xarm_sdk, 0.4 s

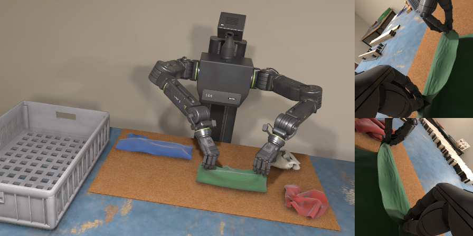R 655 -30 77, 1 0 -100, 77 63 0, 0, tips 13 31 105, 18 42 105, 3 41 107, -11 39 103, -23 40 91. L 659 158 92, 1 0 -100, -77 64 -1, 0, tips 16 -39 103, 19 -50 105, 5 -40 106, -10 -38 102, -23 -40 92. Base. Camera 1856 -92 807, -91 -6 -41, -11 99 10
right.set_servo_cartesian([654.8, -29.6, 77.2, 179.8, 0.4, 129.3])
right.set_gripper_position(0)
right.move_thumb(12.6, 31.4, 105.3)
right.move_index(18.3, 41.8, 105.4)
right.move_middle(3.4, 40.9, 106.6)
right.move_ring(-10.7, 38.5, 102.7)
right.move_little(-23.2, 40.0, 91.2)
left.set_servo_cartesian([659.4, 157.9, 91.6, -179.7, 0.2, -130.0])
left.set_gripper_position(0)
left.move_thumb(16.0, -39.3, 102.8)
left.move_index(18.8, -49.9, 105.1)
left.move_middle(4.7, -39.7, 106.4)
left.move_ring(-10.2, -38.4, 102.0)
left.move_little(-23.2, -40.0, 92.2)
base.move(0.0, 0.0, 0.0)

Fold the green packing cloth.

right.set_servo_cartesian([619.1, -29.5, 63.8, 179.9, -0.1, 134.5])
right.set_gripper_position(4)
right.move_thumb(15.2, 56.4, 94.7)
right.move_index(16.5, 28.4, 99.3)
right.move_middle(4.4, 33.1, 101.9)
right.move_ring(-10.5, 38.7, 102.4)
right.move_little(-23.2, 40.5, 91.7)
left.set_servo_cartesian([615.0, 157.8, 72.9, -180.2, -0.1, -136.9])
left.move_thumb(14.9, -53.7, 95.6)
left.move_index(16.8, -39.9, 101.9)
left.move_middle(3.9, -32.8, 102.2)
left.move_ring(-10.2, -39.1, 102.0)
left.move_little(-23.1, -40.0, 92.2)
